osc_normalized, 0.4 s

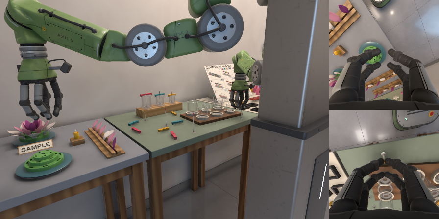R 344 -393 865, -1 0 -100, 14 99 0, 0, tips 18 -7 147, 18 9 147, -18 8 146, -18 -6 146. L 319 514 1007, 0 0 -100, -80 60 0, 16, tips 18 16 146, 18 -16 146, -18 -16 146, -18 16 146. Base. Camera -314 540 1149, 80 -54 -26, -56 -82 -4

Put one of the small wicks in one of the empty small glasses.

[0.002, -0.001, 0.032, 0.000, 0.001, -0.014, 1.00, 0.000, 0.000, 0.000, 0.000, 0.000, 0.000, 0.000, 0.000, 0.000, 0.000, 0.000, 0.000, 0.000, 0.000, 0.000, 0.000, 0.000, 0.000, 0.75, 0.000, 0.000, 0.000, 0.000, 0.000, 0.000, 0.000, 0.000, 0.000, 0.000, 0.000, 0.000, 0.000, 0.000, 0.000]
